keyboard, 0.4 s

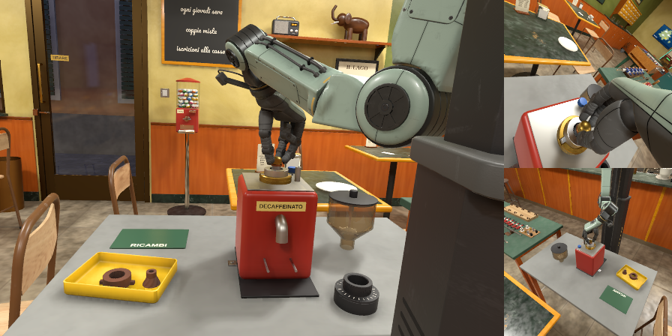R 67 138 794, 0 100 1, 75 0 66, 18, tips 19 36 149, 31 73 150, 8 73 150, -14 51 68. Camera 418, 1 21 98, 100 -5 0

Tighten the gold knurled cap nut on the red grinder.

> f1 q19 z5 thumb 0 -5 0 index 0 5 0 middle 0 4 0
